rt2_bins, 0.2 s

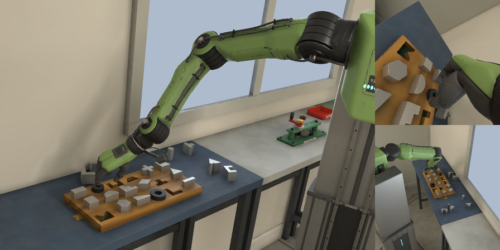R 218 -670 80, -22 -38 -90, 86 -50 0, 26, tips 14 19 124, 15 75 125, 6 43 74, -10 40 66. Camera 1273 40 786, -85 -38 -37, -45 89 12

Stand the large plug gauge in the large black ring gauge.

0 131 134 131 138 127 140 186 128 128 128 128 128 128 128 128 128 128 128 128
